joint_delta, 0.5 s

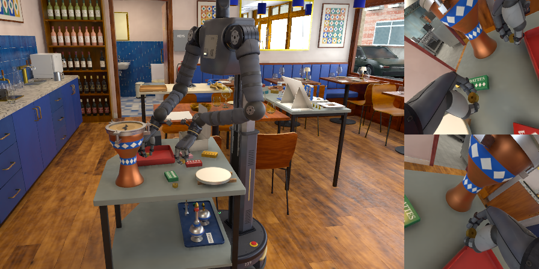R joints 13 18 -52 83 -3 -48 43, 459 -55 84, -1 1 -100, 97 26 0, 22, tips 15 29 125, 23 63 125, 6 67 126, -10 41 64, -21 39 59. L joints 0 23 -62 98 -28 -74 90, 326 95 76, 0 0 -100, -95 -31 0, 21, tips 14 -28 124, 23 -64 126, 6 -65 125, -10 -43 56, -22 -42 51. Torso joints 929. Base. Camera 921 1419 666, -45 -84 -30, -88 47 0

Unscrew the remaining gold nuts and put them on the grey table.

R460384544331303539671498t500502500m500498500r500500500l500500500 L488456483369446567579484t501489497i499507498m500505499r500501499l500500500 B500500500
